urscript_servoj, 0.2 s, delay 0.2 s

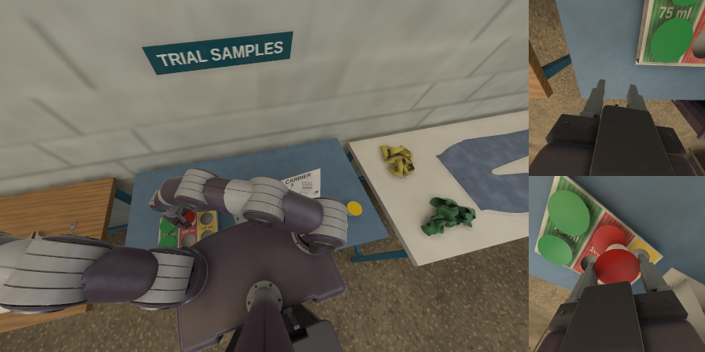R joints -60 67 17 56 0 39 20, 316 256 127, 1 1 -100, 65 -76 0, 74. L joints 67 39 39 97 0 6 -83, 185 488 126, 0 0 -100, -26 -97 0, 42. Torso joints 949. Base. Camera 4 -15 926, 45 -15 -88, -30 -95 0
servoj([-1.0510, 1.1673, 0.2964, 0.9803, -0.0083, 0.6847, 0.3450]) # right
rq_move(56) # right
servoj([1.1748, 0.6769, 0.6725, 1.6980, 0.0028, 0.0961, -1.4400]) # left
rq_move(141) # left
set_torso([0.949])
set_base([0.000, 0.000, 0.0000])

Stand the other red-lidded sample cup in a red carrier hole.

servoj([-1.0870, 1.1629, 0.3012, 0.9868, 0.0051, 0.6820, 0.3753]) # right
rq_move(69) # right
servoj([1.1750, 0.6761, 0.6731, 1.6990, 0.0057, 0.0950, -1.4433]) # left
set_base([0.000, 0.000, -0.0001])
